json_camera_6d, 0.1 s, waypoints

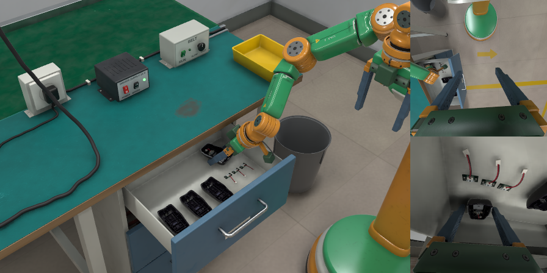R 42 52 1329, -49 35 79, -60 53 -61, 65. L 363 -47 956, -2 73 68, 66 52 -54, 80. Camera 961, 2 -73 -68
{"right": {"position": [0.042, 0.052, 1.329], "rotation": [0.632, 0.774, 0.049, -0.597, 0.526, -0.606], "gripper": 0.065}, "left": {"position": [0.363, -0.047, 0.956], "rotation": [0.748, -0.443, 0.495, 0.664, 0.517, -0.540], "gripper": 0.080}}

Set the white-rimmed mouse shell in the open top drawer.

{"right": {"position": [0.043, 0.043, 1.319], "rotation": [0.630, 0.775, 0.045, -0.598, 0.521, -0.608], "gripper": 0.065}, "left": {"position": [0.363, -0.047, 0.956], "rotation": [0.747, -0.442, 0.496, 0.664, 0.518, -0.539], "gripper": 0.080}}
